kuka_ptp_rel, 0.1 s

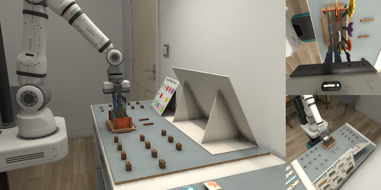R joints 14 3 135 0 42 -100, 387 -83 108, 1 -1 -100, 100 -7 1, 6. Torso joints 450. Camera 161 -956 359, 36 91 -21, 93 -37 -1

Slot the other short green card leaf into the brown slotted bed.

PTP_REL {A1 0.00, A2 -1.78, A3 -1.59, A4 0.01, A5 3.41, A6 -0.02}
GRIP(8.1)
